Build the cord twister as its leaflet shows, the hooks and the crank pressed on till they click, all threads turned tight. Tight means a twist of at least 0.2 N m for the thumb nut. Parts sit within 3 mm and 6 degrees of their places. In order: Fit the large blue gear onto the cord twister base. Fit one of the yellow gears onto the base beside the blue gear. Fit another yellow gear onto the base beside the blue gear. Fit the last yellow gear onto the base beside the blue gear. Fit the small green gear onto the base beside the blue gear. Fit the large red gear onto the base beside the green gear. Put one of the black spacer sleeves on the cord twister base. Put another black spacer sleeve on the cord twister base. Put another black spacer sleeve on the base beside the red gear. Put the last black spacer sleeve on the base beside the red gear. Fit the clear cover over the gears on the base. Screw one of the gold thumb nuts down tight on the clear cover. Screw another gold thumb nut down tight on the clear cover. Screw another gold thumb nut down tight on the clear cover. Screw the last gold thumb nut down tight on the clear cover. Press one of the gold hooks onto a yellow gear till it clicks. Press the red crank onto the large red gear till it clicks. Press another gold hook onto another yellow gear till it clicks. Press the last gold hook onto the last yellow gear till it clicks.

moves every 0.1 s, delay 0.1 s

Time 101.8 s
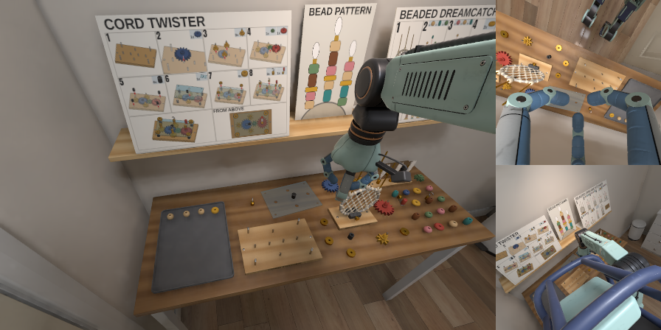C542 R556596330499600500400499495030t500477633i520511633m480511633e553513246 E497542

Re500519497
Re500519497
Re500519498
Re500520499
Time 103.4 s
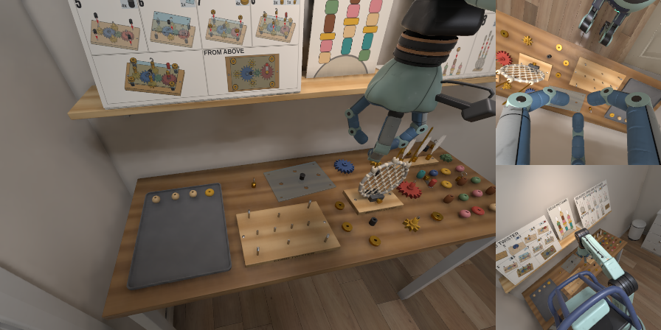C542 R556559321499600500400499494030t500477633i520511633m480511633e552512236 E497542

Re500509502
R500501500
Re500505502
hold
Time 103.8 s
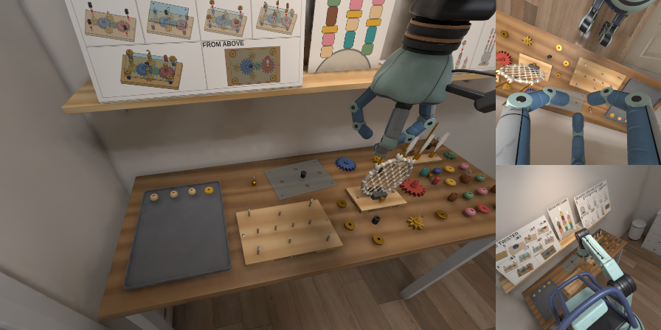C542 R557556320499600500400499494030t500477633i520511633m480511633e552512235 E497542

R500501501500501500500
hold
R500501500
hold
hold
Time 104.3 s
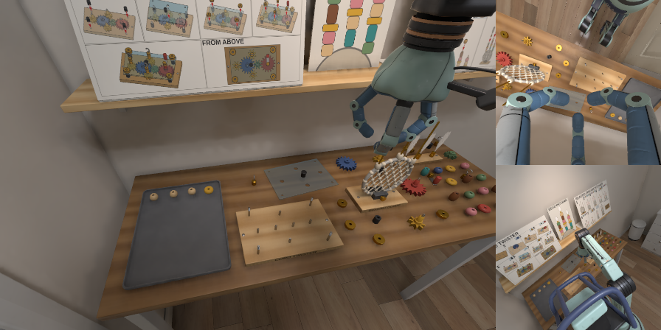C542 R557556320499600500400499495030t500477633i520511633m480511633e552512236 E497542

B499501503
B496506516
B492513533
B489518545
B489519544
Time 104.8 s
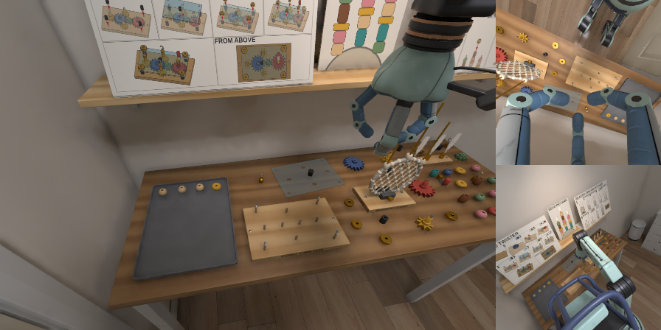C542 R556556320499600500400499495030t500477633i520511633m480511633e552512235 E497542

B493513532
B497506514
hold
hold
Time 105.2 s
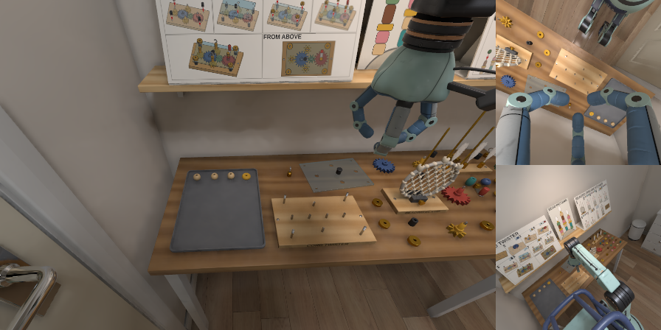C542 R557556320500600500400500495030t500477633i520511633m480511633e553512236 E497542

hold
hold
hold
R504507503500500498500
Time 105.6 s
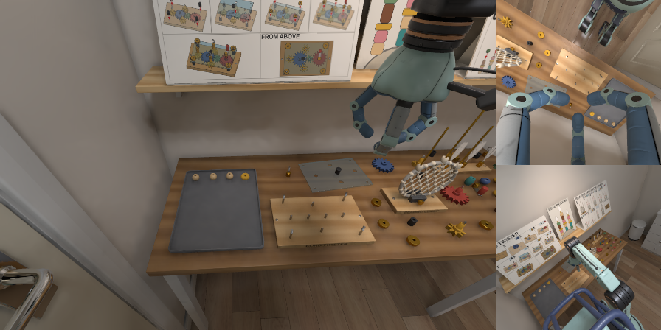C542 R557556320499600500400499495030t500477633i520511633m480511633e552512236 E497542

R508515508501499495500
R514526514502498492500
R519535519502498489500
R524543524502498486500
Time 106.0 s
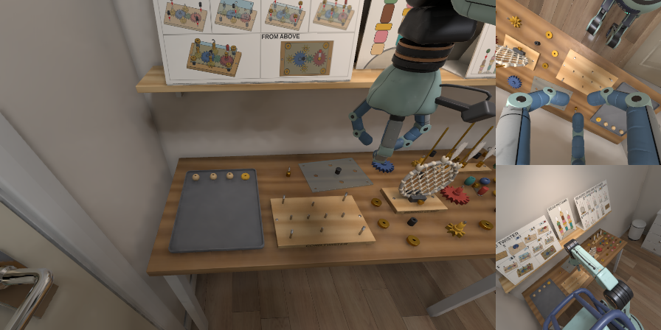C542 R563566326510599502401510493030t500477633i520511633m480511633e553513239 E497542

R526547527503497485500
R527549528503496484500
R527548528503497484500
R528549530503497484500
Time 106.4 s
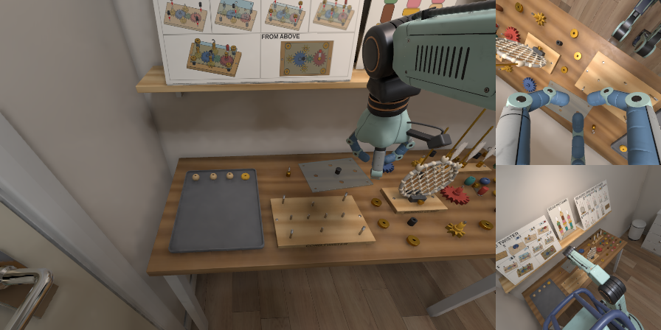C542 R573584336529595505405530490030t500477633i520511633m480511633e553515245 E497542

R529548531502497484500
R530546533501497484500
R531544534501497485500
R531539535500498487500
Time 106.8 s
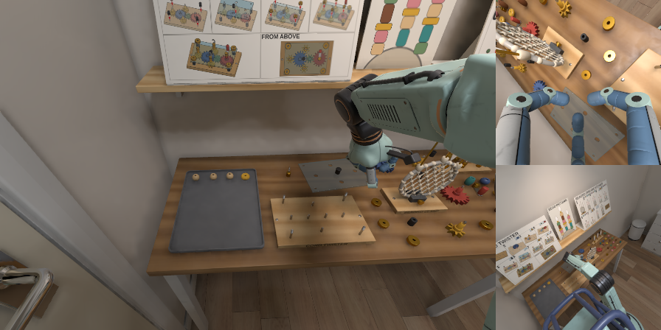C542 R587604350550586508415551487030t500477633i520511633m480511633e553521261 E497542

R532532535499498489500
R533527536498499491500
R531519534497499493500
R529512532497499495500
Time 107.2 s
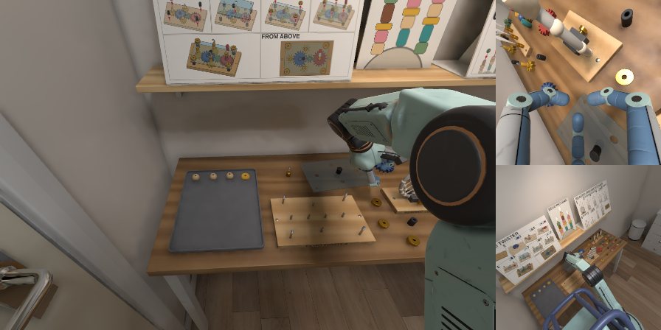C542 R601617365562578506423562484030t500477633i520511633m480511633e556533280 E497542

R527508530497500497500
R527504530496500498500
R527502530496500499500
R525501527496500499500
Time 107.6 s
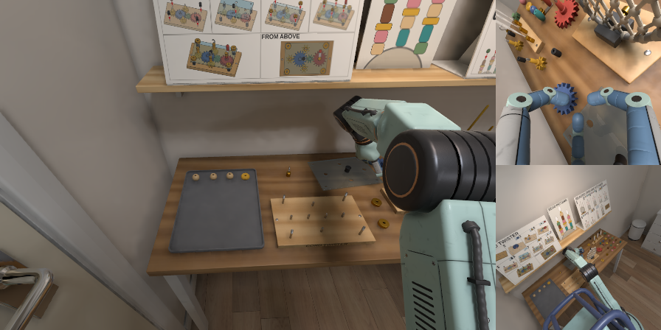C542 R613620378564577501425563480030t500477633i520511633m480511633e560548293 E497542

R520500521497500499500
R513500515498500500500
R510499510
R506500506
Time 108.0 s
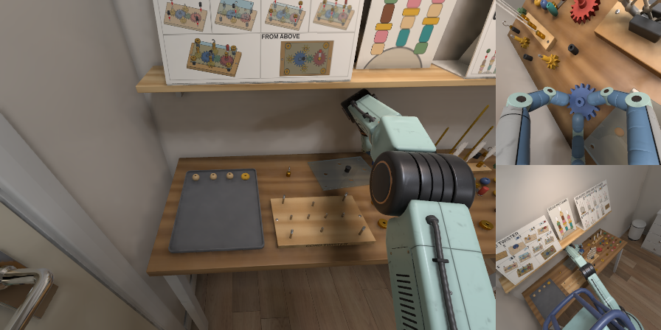C542 R621620386564577497425562477030t500477633i520511633m480511633e566563302 E497542

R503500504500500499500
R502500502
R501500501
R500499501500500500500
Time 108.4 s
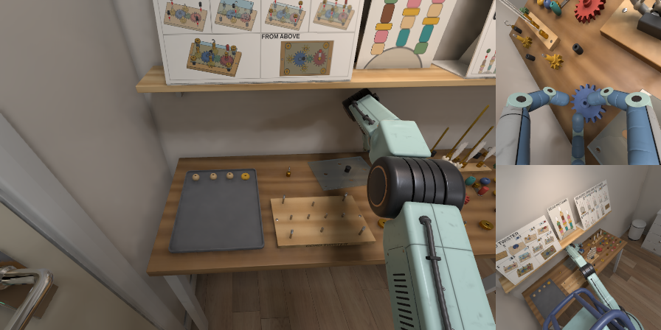C542 R622620387564576497425562477030t500477633i520511633m480511633e567568304 E497542

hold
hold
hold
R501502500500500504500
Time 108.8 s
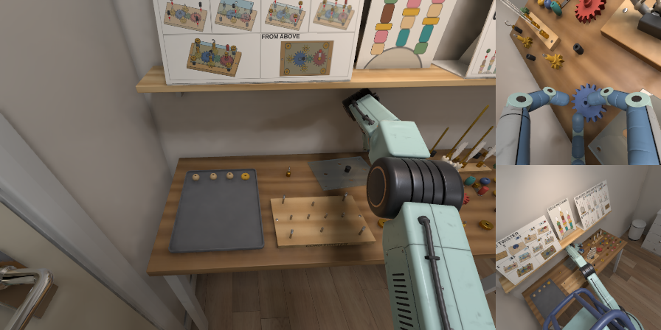C542 R622620388564576496425562477030t500477633i520511633m480511633e567568305 E497542

R501504500501500508500
R502506500502499511500
R501506499503499513500
R501507499503499514500
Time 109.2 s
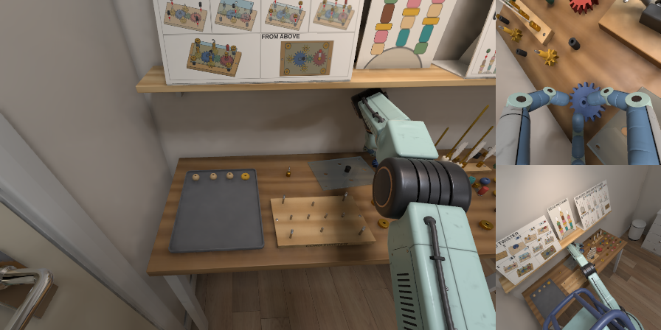C542 R622622388554584499418553477030t500477633i520511633m480511633e569568304 E497542

R502508500503500514500
R502507500503500514500
R502507500503499514500
R501506500503499512500
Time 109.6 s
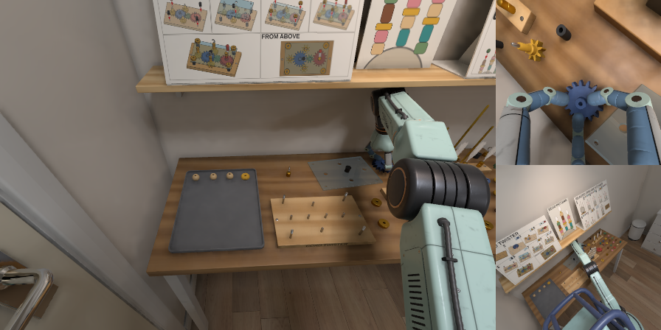C542 R622625388536593503409536479030t500477633i520511633m480511633e575568303 E497542

R501505499502500509500
R501503499501500505500
Rm500501500
Ri500501500
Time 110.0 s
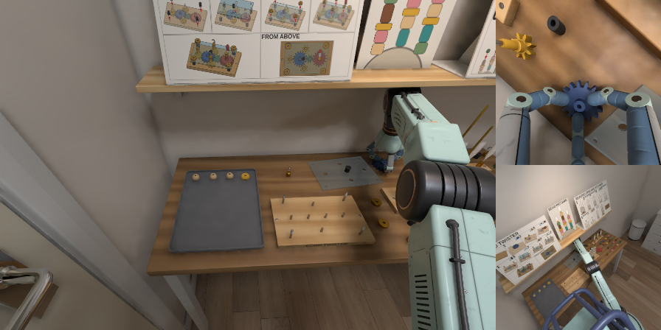C542 R622627388525597506406526479030t500477633i520511633m480511632e579569302 E497542

hold
Rt500505500i495499500m505499500
Rm504498500
Rt500505499i496498500m504498500
Rt500504499i496498500m504498500
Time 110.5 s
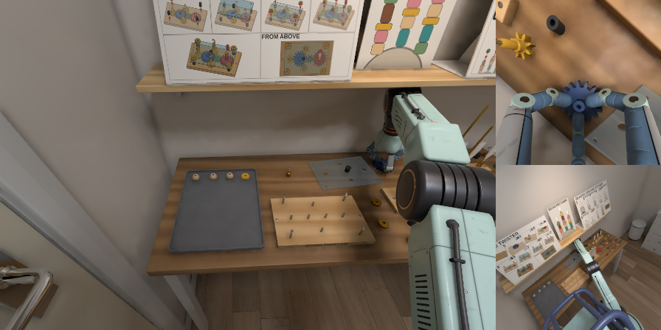C542 R622627388525597506406526479022t500481633i516510632m483510632e579569302 E497542

Rt500503500i496498500m504498500
Rt500503500i496498500m504498500
Rt500504500i496498500m500500501
Rt500504500i501500500m499501500
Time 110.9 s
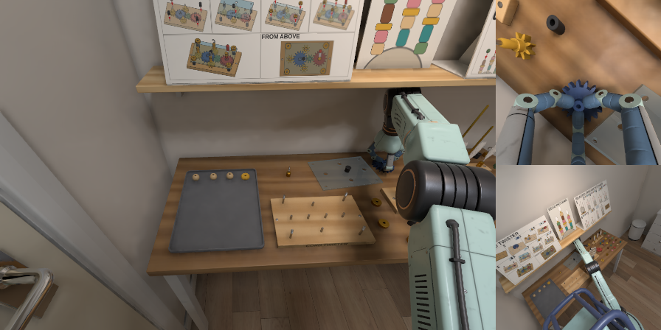C542 R622627388525597506406526479015t500485632i513508633m486507633e579569302 E497542

Rt500504500
Rt500500499i497498498m503499498
Rt500501498i493496497m507496497
Ri493497497
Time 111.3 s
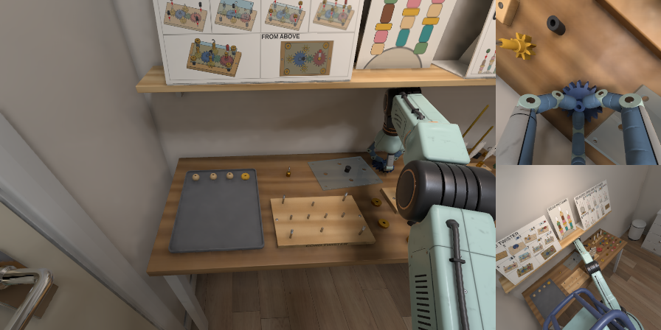C542 R622627388525597506406526479013t500487632i513507632m486508632e579569302 E497542

Rt500502499m506497497
R500499500501500497500t500503498i493498496m507497496
R499499500501500494500t500504498
R498497500502500490500
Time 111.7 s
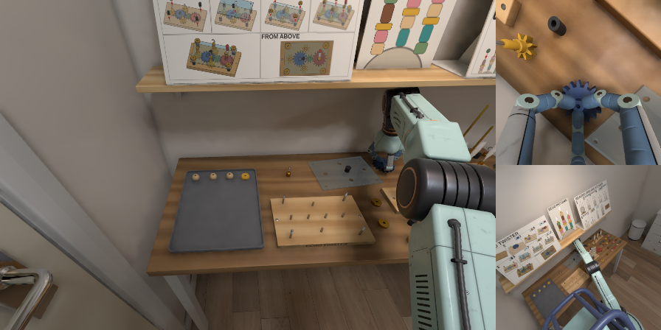C542 R622627388528596506407529479013t500487632i512507633m486507633e578567302 E497542

R498496500503500487500
R498496500504499486500i493497495m508497495
R498497500503499488500
R499498500502500492500t500504497i492496495m509496495
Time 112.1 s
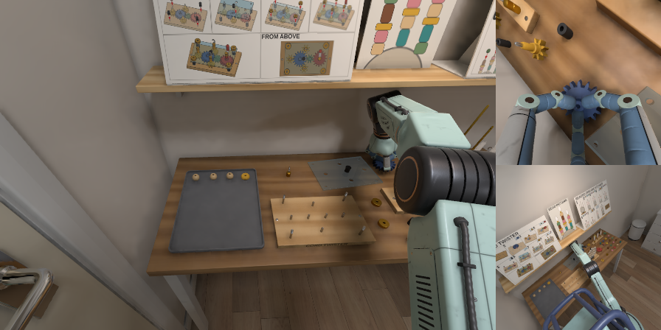C542 R622626388545589511414547480012t500487632i512507632m486507633e572559299 E497542

R499499500501500495500t500503498i493497496m508497496
R500499500500500497500
R500500500500500498500
Rm508497495
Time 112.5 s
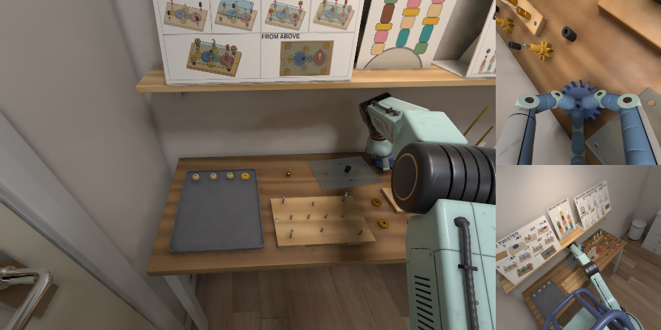C542 R622625388551585511417553481012t500487632i512507633m486507633e569556298 E497542

hold
hold
R495498497
R490496493501499499500
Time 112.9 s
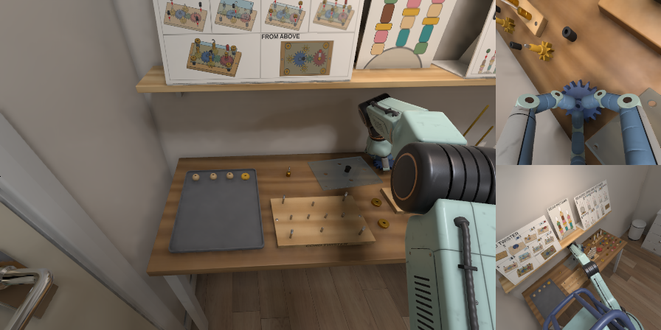C542 R622625388552585512417553481012t500487632i512507633m486507633e569556298 E497542

R483492489502498498500
R477490485502498498500
R473489482502498498500
R471489481502498498500
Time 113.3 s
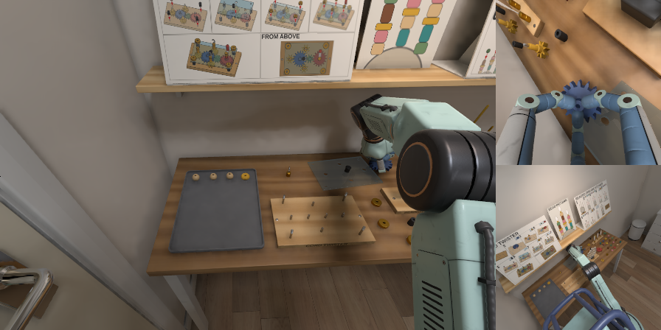C542 R614622382554583515419556481012t500487632i512507633m486507633e565547292 E497542

R472489482502498498500
R474490482502498499500m508498495
R474491481
R470490479501499500500
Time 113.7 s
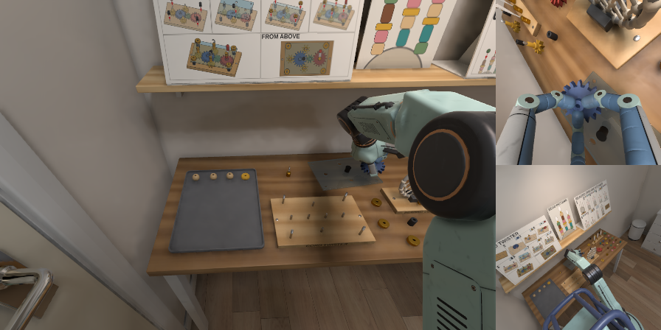C542 R602617374556581520422559480012t500487632i512507633m486507633e558536283 E497542

R465488476501499501500t500504497i492497495m509497494
R460485472500499503500t500505497i491496494m510496494
R455484468498499506500t500505496i490496493m511496493
R451484466497500508500
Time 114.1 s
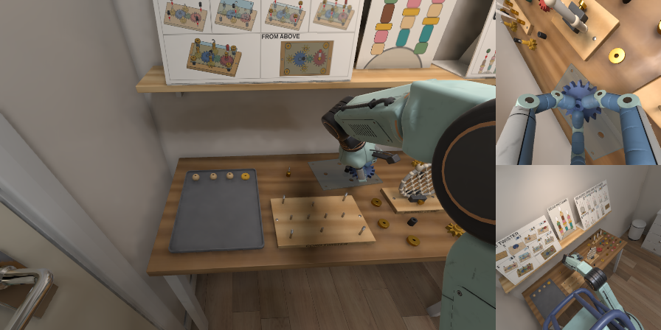C542 R586611363553582522421557480012t500487632i512507633m486507633e553527272 E497542

R452488466496500508500
R452492466495501509500t500505497
R451498464494501510500
R452504464494501511500
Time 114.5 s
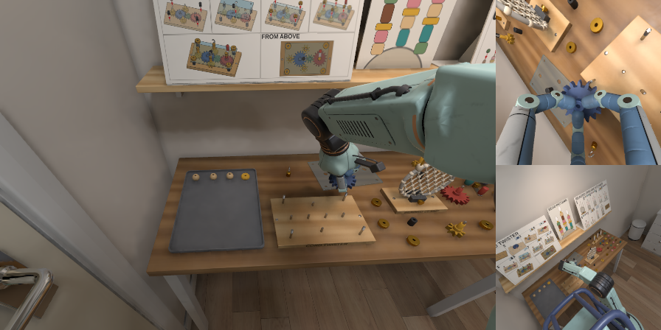C542 R565607348543588518414546477012t500487632i512507633m486507633e550520259 E497542

R454509465494501511500
R457514466494501510500
R469517475495501508500
R480517484497501506500
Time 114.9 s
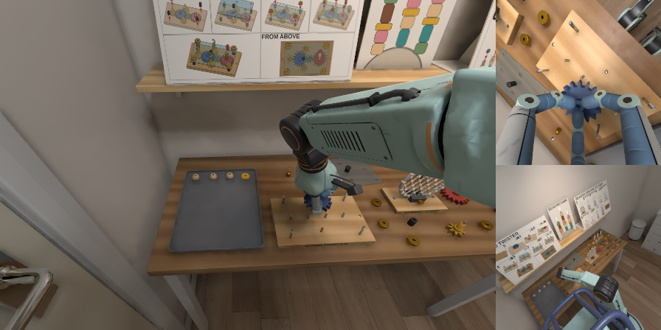C542 R546612333531595511409533475012t500487632i512507633m486507633e550517252 E497542

R490513493
R496507498t500504498i492497495m510497494
R500503500499500501500t500503498m509498494
Ri493497496m508498495
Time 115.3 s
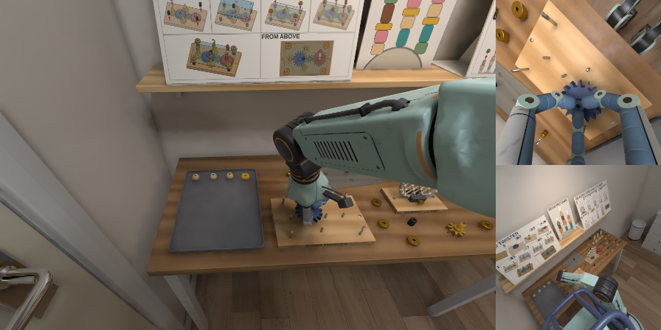C542 R542617330527596509407528475012t500487632i512507633m487507633e549517252 E497542

hold
hold
R502504500
R504507500499500501500
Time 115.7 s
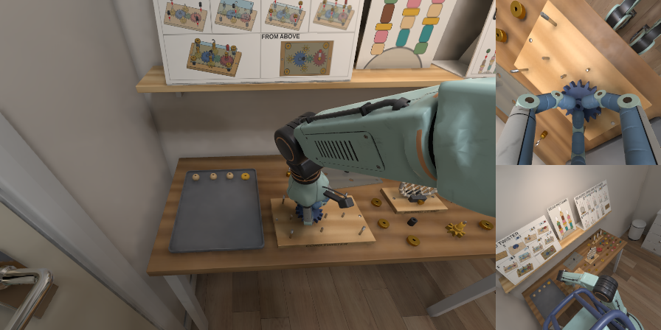C542 R542617330527596508407528475012t500487632i512507633m487507633e549517252 E497542

R503508500
R501508500
R500510500
R500511499
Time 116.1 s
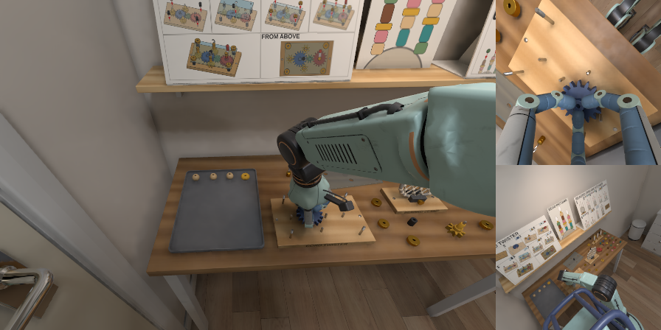C542 R543621330526596508407527475012t500487632i512507633m487507633e549518254 E497542

R500509499
R500505499t500504498i492497495m509497495
R501503499t500505497i491497494m510497494
Ri491496494m511496493
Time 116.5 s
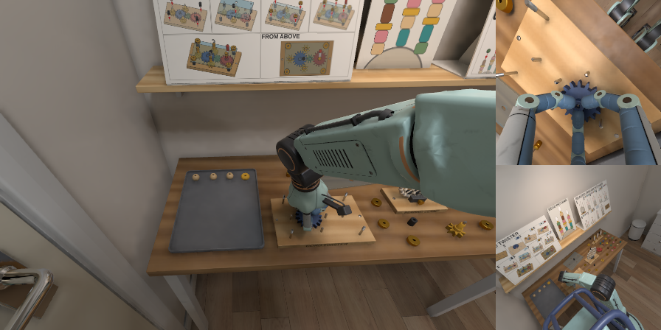C542 R543623330526596508407527475012t500487632i512507633m486507633e549518255 E497542

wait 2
Rt500503498i495498497m506498497
Rt500501500i499500500m501500500
Rt500498500i502501500m498501500
Rt500495500i504502500m496502500
Rt500490500i509505500m493505500
R500501500i509505500m493505500
Ri509505501m493506501
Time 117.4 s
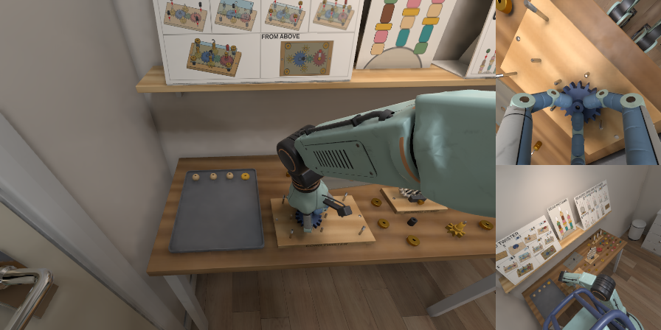C542 R543624330526596508407527475023t500480632i516509631m483509631e549518255 E497542

Ri507504501m494505501
Rt500500501i505504502m495504502
hold
R500496500
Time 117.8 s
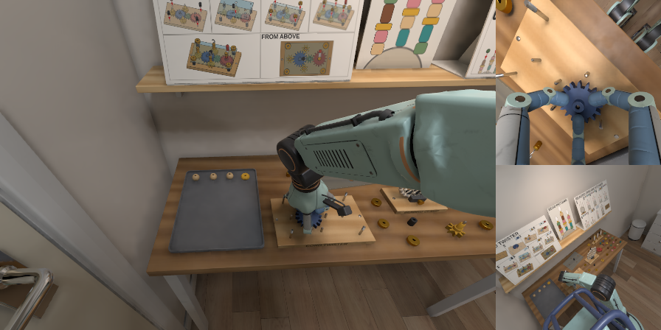C542 R543624330526596508407527475033t500477633i522512631m478513631e549518255 E497542

R500489500i502502503
R507481500i499500501m502499501
R521476499500500501500i497498500m504497500
R539478497499500503500
